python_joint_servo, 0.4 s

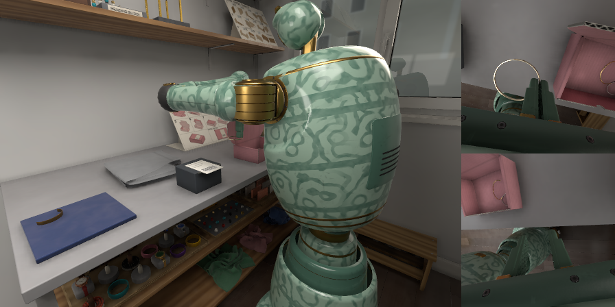R joints 128 101 -94 124 150 -109 49, 375 -382 188, 14 41 -90, 26 -89 -36, 30. L joints 105 21 -81 118 137 -122 152, 404 44 137, -1 1 -100, 21 -98 -1, 2. Torso joints 201. Base. Camera -297 627 338, 76 -58 -30, -61 -79 -2
right.servo_j([2.241, 1.763, -1.648, 2.166, 2.623, -1.902, 0.848])
right.gripper.move(0.030)
left.servo_j([1.832, 0.372, -1.411, 2.065, 2.395, -2.136, 2.653])
left.gripper.move(0.002)
torso.move(0.201)
base.move(0.000, 0.000, 0.000)

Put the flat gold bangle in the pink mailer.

right.servo_j([2.242, 1.764, -1.646, 2.166, 2.626, -1.902, 0.848])
left.servo_j([1.793, 0.036, -1.432, 1.733, 2.288, -2.123, 2.637])
left.gripper.move(0.000)
